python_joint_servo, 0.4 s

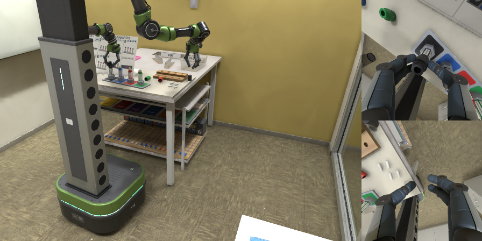R joints 33 12 79 38 -103 76, 483 -404 937, 0 0 -100, -25 -97 0, 24, tips 0 -21 145, 12 20 147, -12 20 147. L joints -4 -9 96 21 -71 125, 407 187 880, -14 21 -97, 56 -79 -25, 22, tips 0 20 145, 12 -19 147, -12 -20 146. Torso joints 807. Base. Camera -1124 -1146 1437, 80 40 -45, 46 -89 2
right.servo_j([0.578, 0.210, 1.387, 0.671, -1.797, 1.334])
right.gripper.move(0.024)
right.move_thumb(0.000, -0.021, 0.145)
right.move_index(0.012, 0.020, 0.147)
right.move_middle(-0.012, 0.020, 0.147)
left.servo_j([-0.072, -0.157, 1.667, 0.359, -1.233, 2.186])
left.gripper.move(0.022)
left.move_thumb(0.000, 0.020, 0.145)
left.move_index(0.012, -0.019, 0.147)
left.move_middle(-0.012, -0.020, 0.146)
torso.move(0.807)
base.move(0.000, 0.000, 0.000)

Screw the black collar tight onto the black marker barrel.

right.move_index(0.012, 0.020, 0.146)
left.servo_j([-0.063, -0.126, 1.635, 0.429, -1.658, 1.247])
left.gripper.move(0.007)
left.move_thumb(0.000, 0.010, 0.142)
left.move_index(0.012, -0.011, 0.144)
left.move_middle(-0.012, -0.012, 0.144)
